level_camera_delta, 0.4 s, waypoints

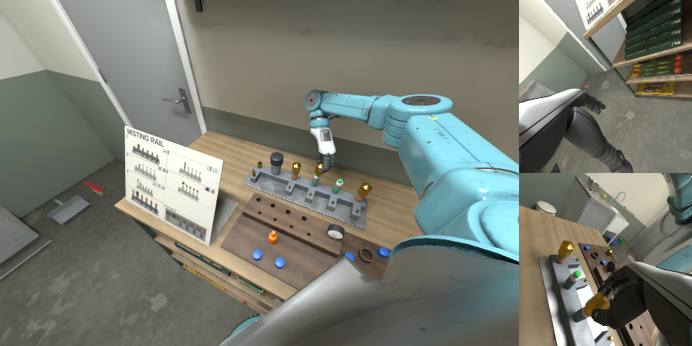R 227 434 464, 3 100 -1, 10 -1 -99, 26, tips 15 25 124, 24 66 126, 6 66 125. L -398 681 -189, 0 100 0, 50 0 -87, 96, tips 15 12 123, 21 -106 124, 4 -106 125. Base. Head -30 46. Camera 1435, 0 71 70, 100 0 0

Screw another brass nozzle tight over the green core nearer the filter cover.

R500519500500500500485t501515496i499492498m501494498 B500500500
